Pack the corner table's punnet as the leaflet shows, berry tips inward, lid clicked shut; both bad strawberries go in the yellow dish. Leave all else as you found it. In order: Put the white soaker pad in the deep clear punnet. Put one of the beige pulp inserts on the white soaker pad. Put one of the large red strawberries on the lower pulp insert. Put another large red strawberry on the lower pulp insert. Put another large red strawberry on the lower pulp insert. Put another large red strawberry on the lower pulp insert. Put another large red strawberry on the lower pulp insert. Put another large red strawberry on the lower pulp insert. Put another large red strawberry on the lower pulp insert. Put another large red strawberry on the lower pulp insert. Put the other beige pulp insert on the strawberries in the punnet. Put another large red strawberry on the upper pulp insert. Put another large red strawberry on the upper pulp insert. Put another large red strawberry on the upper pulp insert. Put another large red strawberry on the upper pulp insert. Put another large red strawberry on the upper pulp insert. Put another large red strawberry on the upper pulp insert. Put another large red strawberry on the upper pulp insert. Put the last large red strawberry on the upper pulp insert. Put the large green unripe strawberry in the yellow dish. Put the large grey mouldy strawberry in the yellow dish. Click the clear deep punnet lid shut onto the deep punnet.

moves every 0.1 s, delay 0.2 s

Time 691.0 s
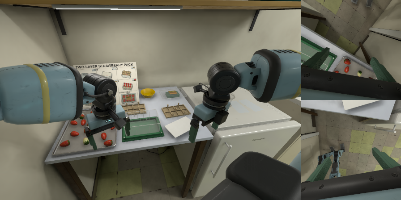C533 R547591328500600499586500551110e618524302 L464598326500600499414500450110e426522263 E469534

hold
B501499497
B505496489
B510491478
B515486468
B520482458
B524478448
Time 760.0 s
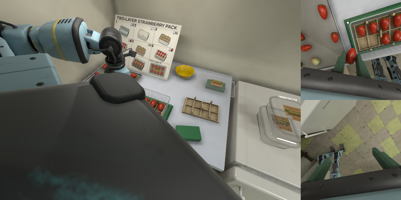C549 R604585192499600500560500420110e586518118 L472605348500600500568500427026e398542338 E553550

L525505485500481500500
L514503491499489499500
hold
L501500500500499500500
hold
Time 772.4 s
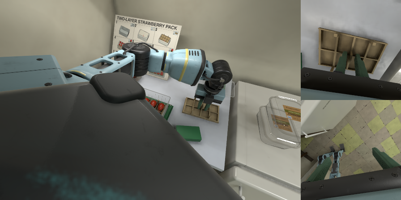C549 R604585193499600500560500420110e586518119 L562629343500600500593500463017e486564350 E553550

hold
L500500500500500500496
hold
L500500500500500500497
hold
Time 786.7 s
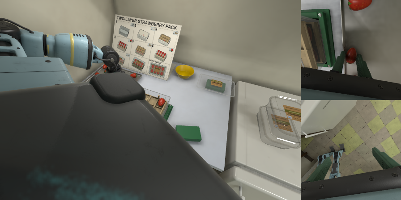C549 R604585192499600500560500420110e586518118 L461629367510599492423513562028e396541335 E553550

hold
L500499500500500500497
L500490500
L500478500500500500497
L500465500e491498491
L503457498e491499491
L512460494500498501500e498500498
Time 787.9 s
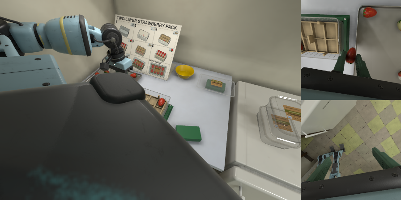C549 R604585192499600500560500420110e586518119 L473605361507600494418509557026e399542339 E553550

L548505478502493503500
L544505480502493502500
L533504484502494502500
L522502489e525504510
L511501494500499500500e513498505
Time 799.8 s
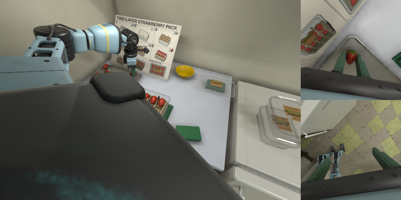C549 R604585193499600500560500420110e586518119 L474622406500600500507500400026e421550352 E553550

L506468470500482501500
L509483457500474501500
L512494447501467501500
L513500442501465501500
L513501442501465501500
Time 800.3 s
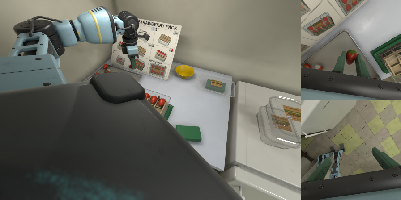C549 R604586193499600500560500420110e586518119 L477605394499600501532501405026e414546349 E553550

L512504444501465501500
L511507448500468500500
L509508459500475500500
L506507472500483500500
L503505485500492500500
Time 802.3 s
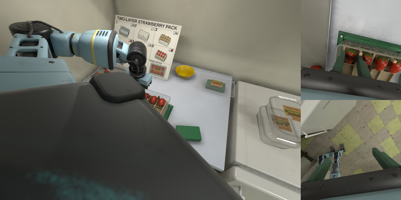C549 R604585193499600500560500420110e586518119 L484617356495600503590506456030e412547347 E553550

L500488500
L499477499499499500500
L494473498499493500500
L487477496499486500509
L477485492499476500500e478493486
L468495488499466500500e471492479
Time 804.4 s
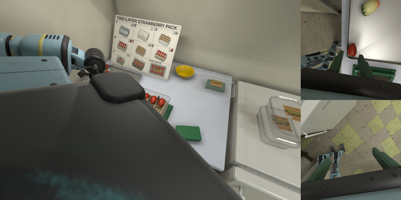C549 R604585193499600500560500420110e586518119 L446621343493599489553513584036e385535321 E553550

L500520501500496500497
L500512500
L500503499500500500497
L500500500
L500500500500500500497
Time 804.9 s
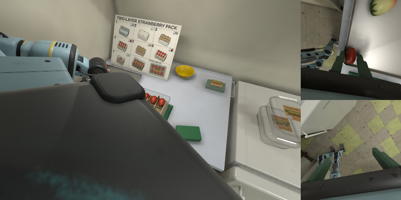C549 R604585193499600500560500420110e586518118 L446629343494599488544513589030e387536324 E553550

hold
L500500500500500500497
hold
L500498500500500500497
L500488500
L501477500500500500497e492499489
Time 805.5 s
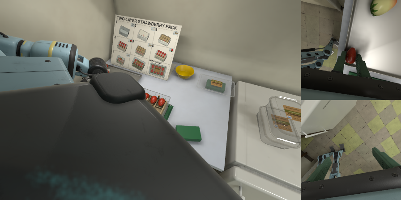C549 R604585193499600500560500420110e586518119 L446629343494599488544513589027e387536324 E553550

L502464499500502499500e492499486
L507456498500505499500e492498488
L519460496500514498500
L533471493500525496500
L545482491500533495500
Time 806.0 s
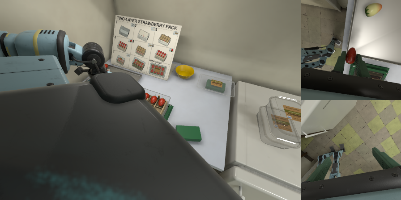C549 R604585193499600500560500420110e586518119 L450610342495599490553512584026e384536320 E553550

L551490490501538494500
L553497489501539494500
L553501489502539494500
L552503489502539495500
L552504489503539495500
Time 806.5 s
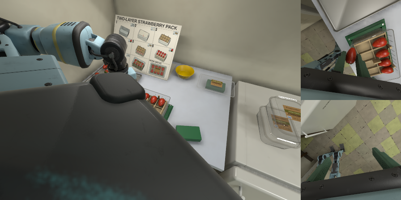C549 R604585193499600500560500420110e586518119 L476605337499600493595503531026e400542339 E553550

L551504489503538495500
L548503490503536496500e549513524
L538502492503528497500e539508517
L526501494502520497500e526503510
L512502497501510498500e512502504
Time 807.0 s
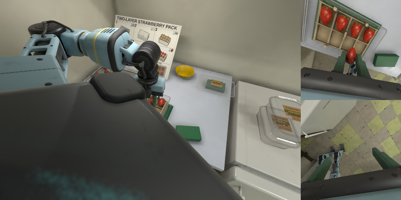C549 R604586193499600500560500420110e586518119 L502607331504600497593495465026e425549354 E553550

L504500499
hold
hold
L500512501
L500523501
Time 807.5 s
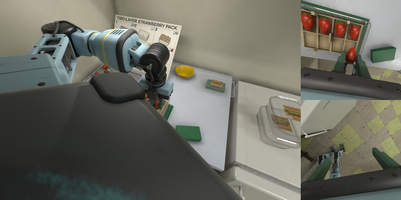C549 R604585193499600500560500420110e586518119 L505607330505600498590494456026e428549355 E553550

L500524501
L500518501
L500509500
L500503500500500500504
hold
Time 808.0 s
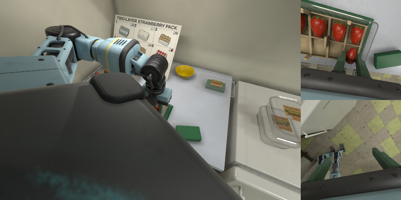C549 R604585193499600500560500420110e586518119 L505617330505600498590494457026e429552354 E553550

hold
hold
hold
hold
L500487500
L499475501
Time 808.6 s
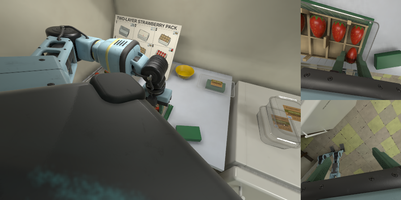C549 R604585193499600500560500420110e586518119 L505617331505600497590494457030e429552354 E553550

L494473506500500501500
L488478513501500502509
L478487527501499503500
L469495539501499503500
L463500545501499504500
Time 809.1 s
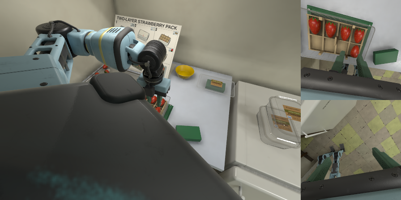C549 R604585193499600500560500420110e586518119 L500606337503600499590497457039e422548353 E553550

L461500547502498504500
L460500549502498504500
L460500548502499504500
L460500548502499505500
L460500549502498505500
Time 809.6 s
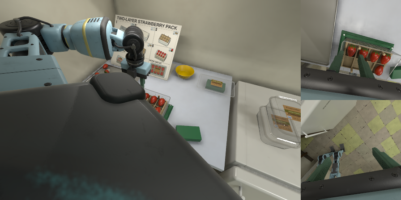C549 R604585193499600500560500420110e586518119 L481606360497600500591503459039e409545345 E553550

L461501549502498504500
L461502548502498504500
L461505548502499504500e497503500
L461508548502499504500
L462511548503499504500
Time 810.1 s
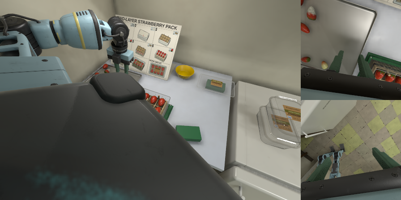C549 R604585193499600500560500420110e586518119 L458607389489599503592512462039e403543341 E553550

L462513547503498505500
L462515547503498505500
L463516546502499504500
L464516545502499504500
L467515542503499504500
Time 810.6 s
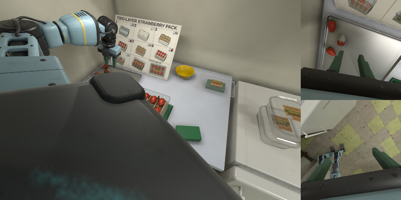C549 R604585192499600500560500420110e586518119 L437614414481598506592519465039e409545346 E553550

L475512533503499503500
L484508523
L493504512501500501500
L499502504
hold
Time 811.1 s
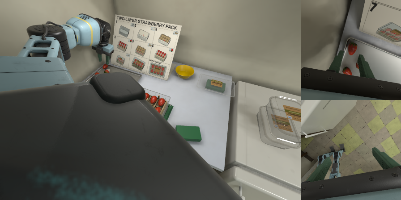C549 R604585192499600500560500420110e586518118 L425619429478597508592524467039e419550351 E553550

hold
L500509503500500501497
L499519505500499500500
L500523504500499500500
L499519502501500500497
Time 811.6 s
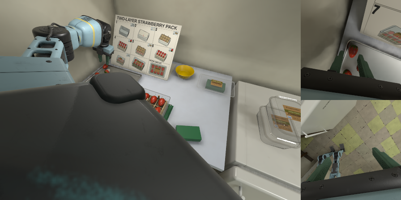C549 R604585193499600500560500420110e586518119 L425622430477597508591525467036e421551352 E553550

L500511500
L500504500500500500497
hold
L500500500500500500497
L500499500
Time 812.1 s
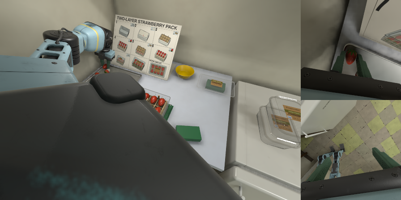C549 R604585192499600500560500420110e586518119 L424629431477597508591525468030e426555353 E553550

L500499500500500500497
L500500500
L500499500500500500497
L500489500
L501478498500501500497
L506472491498507500500
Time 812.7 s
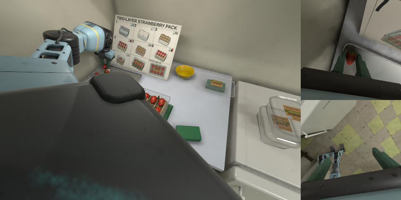C549 R604585192499600500560500420110e586518118 L424628431477597508591525468027e425554353 E553550

L512473483496516500500
L521480473493526500500
L527487465491534500500
L531491460491538500500
L531492459491539500500
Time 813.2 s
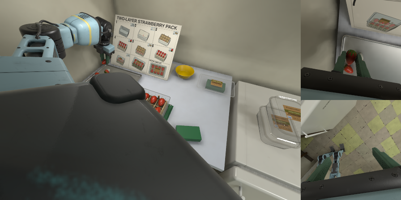C549 R604585192499600500560500420110e586518119 L431615422479597508578522441026e412547347 E553550

L531493459491539500500
Re500499500 L531492459491539500500e488497491
L531492459491540500500
L531492460492540499500
L531493459492540499500
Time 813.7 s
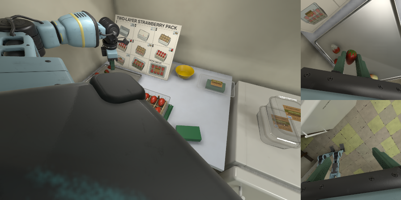C549 R604585193499600500560500420110e586518119 L448611400484598507518509402026e403543341 E553550

L531492459493539499500
L531493459493539499500
L531494459494540499500
L532496460495540499500
L532497459495540499500
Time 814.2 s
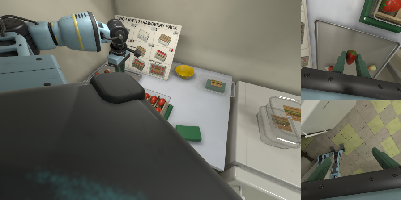C549 R604585193499600500560500420110e586518119 L462607380489599504453499412026e402542340 E553550

L531499459495539498500
L531501459495539498500
L531503460496539498500
L531504460497539498500
L530504460498539498500
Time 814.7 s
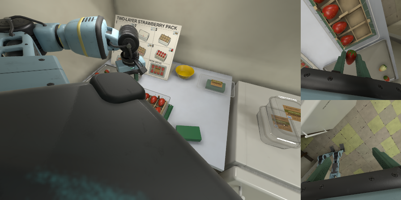C549 R604585193499600500560500420110e586518119 L479606358494600502405495468026e406544344 E553550

L529503462498537498500
L523502470498529498500e522506511
L516502479499520498500e516500508
L508501489500511499500e509500504
hold
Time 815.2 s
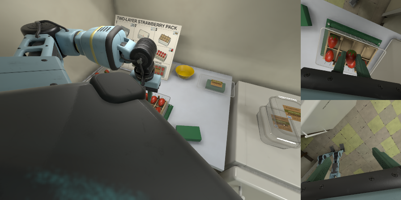C549 R604586193499600500560500420110e586518119 L495608337499600500408499538026e420548352 E553550

hold
hold
hold
hold
L500512501
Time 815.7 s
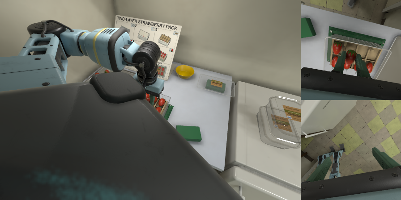C549 R604586193499600500560500420110e586518119 L496608335500600500410500544026e421548352 E553550

L500524501
L500525500
L500518499
L500509500
L499503500500500500504
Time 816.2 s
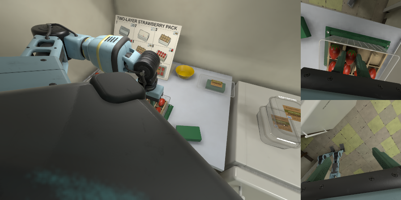C549 R604586193499600500560500420110e586518119 L496617335500600500410500544026e422551352 E553550

hold
hold
hold
L500488500
L500477501
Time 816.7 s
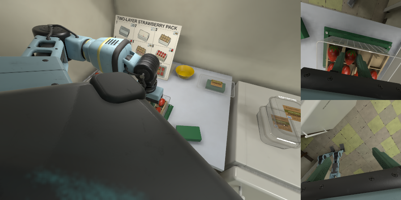C549 R604586193499600500560500420110e586518119 L496618335500600500410500544030e422551352 E553550

L496473504499498500500
L489477509499495501509
L478487520499491502500
L468496530498487502500
L460502536498483503500
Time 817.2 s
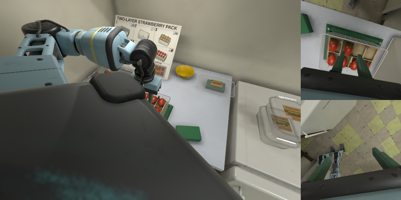C549 R604586193499600500560500420110e586518119 L491607340499600499407499537039e415547349 E553550

L457503539498482504500
L456503540498482504500e475494482
L456503540499482504500e479497483
L456503539499482504500
L455503539499482505500
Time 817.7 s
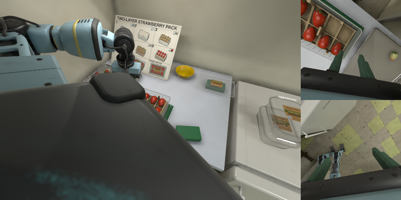C549 R604585193499600500560500420110e586518119 L468608360494600494400494505039e400542339 E553550

L456504540500482505500
L457506540500482505500
L457508540500482505500
L457510539500482505500
L458512539500483505500
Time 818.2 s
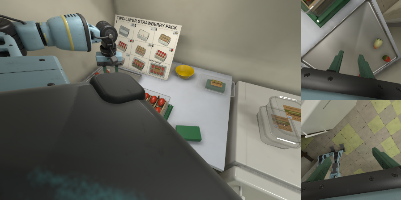C549 R604585192499600500560500420110e586518118 L444610382488599489405485471039e397540336 E553550

L458514539501483506500
L460515537501483506500
L463514534501485505500
L472511527501489504500
L482508518501492504500
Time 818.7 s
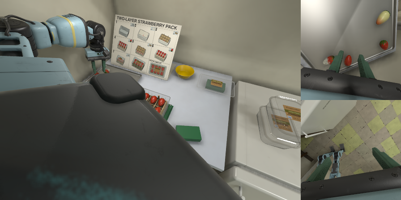C549 R604585192499600500560500420110e586518118 L422617402483597484421477443039e404543342 E553550

L491504509
L498501503501499501500
hold
hold
L500510500500506500497
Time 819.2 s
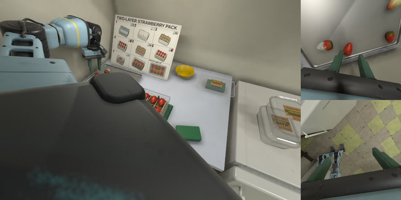C549 R604585192499600500560500420110e586518119 L417619407481597484426475437039e407545345 E553550

L500520500500510500500
L500523500500508500500
L500519500500503500497
L500511501
L500504500500500500497
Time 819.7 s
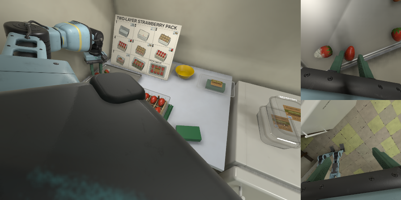C549 R604585192499600500560500420110e586518118 L417628407480597486420475445033e409547345 E553550

hold
L500500500500500500497
hold
L500500500500500500497
hold
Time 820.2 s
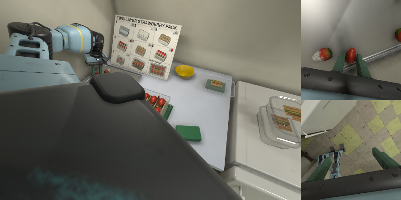C549 R604585192499600500560500420110e586518118 L417629407480597486420475445027e409548346 E553550

L500498500500500500497
L500487500
L500473500500500500497
L501459498501498500500
L505451494501495500500
L515457485503487500500e482493488
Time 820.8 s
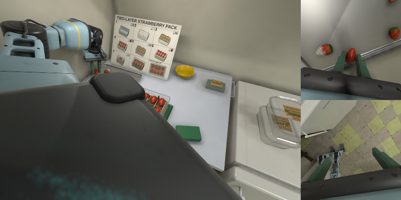C549 R604585192499600500560500420110e586518118 L417618407480597486421475444026e406544343 E553550

L526470475505479501500
L535485467507471501500
L540496462508467500500
L542500460508465500500
L542501459507464499500e492499492
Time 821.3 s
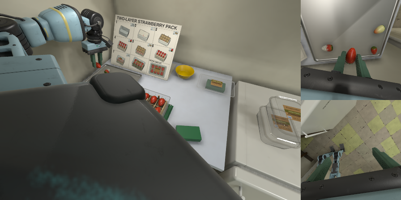C549 R604585192499600500560500420110e586518119 L432604393484598490451483415026e397541336 E553550

L543502459506464498500e495502495
L543502459506464498500e498502498
L543501459505464498500
L543501459505464498500
L543501459504464498500
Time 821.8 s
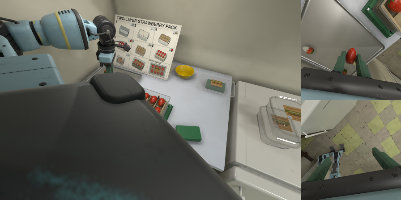C549 R604585192499600500560500420110e586518118 L452604374490599494507495400026e394540333 E553550

L541502460504465497500
L540503461503466497500
L540504462503466497500
L539506463503467497500
L533506469502472497500
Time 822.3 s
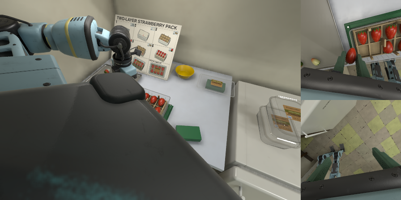C549 R604585192499600500560500420110e586518119 L476605350497600498571501430026e402542340 E553550

L524505477501479497500
L514503486500487498500
hold
hold
hold
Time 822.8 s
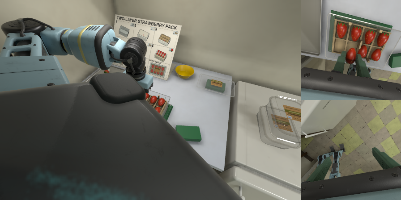C549 R604585192499600500560500420110e586518118 L487607339500600500590500457026e410545346 E553550

hold
L500513499
L501524499
L500525500
L500518501
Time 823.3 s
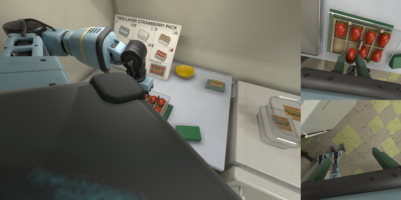C549 R604585192499600500560500420110e586518119 L487612339500600500590500456026e411546347 E553550

L500510500
L500503500500500500504
hold
hold
hold
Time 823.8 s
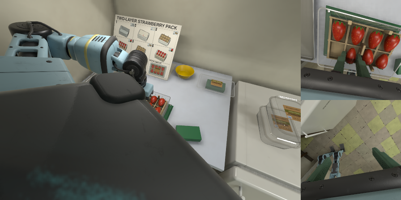C549 R604585192499600500560500420110e586518118 L487617339500600500590500457030e411547347 E553550

hold
hold
hold
L500489500
L499478500
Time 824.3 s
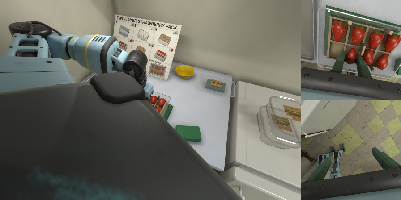C549 R604585192499600500560500420110e586518118 L487617339500600500590500456030e411547347 E553550

L495473501500502500500
L489476504500505501509
L476486510499510502500
L462497515498515503500e468492477
L452502519498519503500
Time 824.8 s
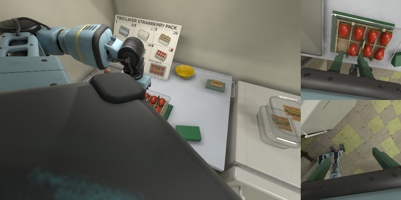C549 R604585192499600500560500420110e585518118 L481606341499600499586501449039e405543343 E553550

L448503521497521503500
L446504521497522504500
L446504522497523504500e477491471
L446504522496523504500e480493473
L446505522496522503500e484493476
